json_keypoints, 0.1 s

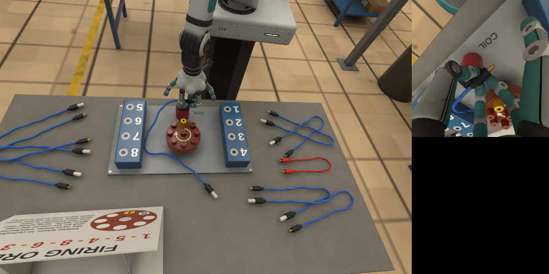R 364 -145 899, 0 0 -100, 100 -1 0, 15, tips 0 -15 145, 89 -29 145, 10 12 146, -10 12 146, -89 -29 145. Base. Camera 927 -149 1537, -54 9 -84, -2 99 12
{"arm": {"points": [364.4, -144.8, 1018.9, 346.9, -144.7, 898.9, 381.8, -144.9, 898.9], "thumb": [0.0, -14.9, 145.4], "index": [89.3, -29.0, 145.3], "middle": [9.8, 12.2, 145.7], "ring": [-9.9, 12.3, 146.2], "little": [-89.3, -29.0, 144.6]}, "base": [0.0, 0.0, 0.000]}

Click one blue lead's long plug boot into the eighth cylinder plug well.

{"arm": {"points": [364.5, -144.3, 1020.2, 354.1, -144.1, 900.2, 374.6, -144.3, 900.2], "thumb": [0.0, -2.9, 138.4], "index": [90.3, -29.0, 144.3], "middle": [3.8, 4.2, 140.7], "ring": [-2.9, 3.3, 140.2], "little": [-91.0, -29.8, 143.7]}, "base": [-0.1, -0.1, 0.000]}
